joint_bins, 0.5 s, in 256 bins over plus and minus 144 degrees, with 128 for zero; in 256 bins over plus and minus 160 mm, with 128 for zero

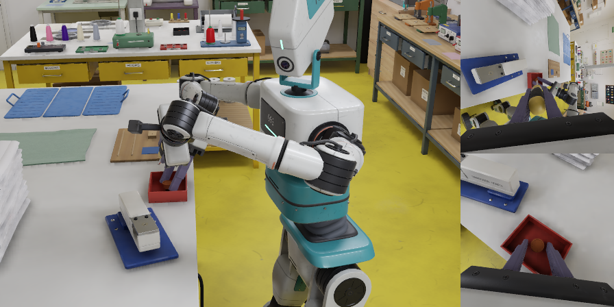R joints 86 47 -79 137 -115 88 71, 422 -118 26, 48 15 -86, 29 -96 0, 50. L joints 123 59 -103 86 -28 78 31, 468 174 253, 2 -81 -59, 1 -59 81, 29. Torso joints 397. Base. Camera 646 1449 791, -23 -89 -39, -97 26 -1

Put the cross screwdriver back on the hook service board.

133 128 131 129 135 130 128 99 128 128 128 128 128 128 128 20 127 128 128 128
